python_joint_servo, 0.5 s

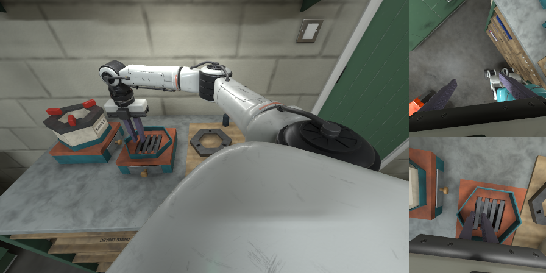R joints 85 46 -83 67 -95 92 81, 566 -364 923, 0 0 -100, -87 -49 0, 20. L joints -8 136 38 95 -40 105 -149, 348 311 1255, 0 0 -100, 0 -100 0, 128. Torso joints 370. Base. Head -62 41. Camera 110 -74 1347, 35 -66 -66, -88 -47 0
right.servo_j([1.479, 0.805, -1.449, 1.171, -1.652, 1.599, 1.420])
right.gripper.move(0.020)
left.servo_j([-0.131, 2.376, 0.659, 1.655, -0.700, 1.829, -2.600])
left.gripper.move(0.128)
torso.move(0.370)
base.move(0.000, 0.000, 0.000)
head.move(-1.083, 0.721)

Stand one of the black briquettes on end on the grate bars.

right.servo_j([1.531, 1.009, -1.453, 1.299, -1.618, 1.647, 1.481])
right.gripper.move(0.048)
left.servo_j([-0.132, 2.374, 0.658, 1.659, -0.702, 1.826, -2.599])
torso.move(0.371)
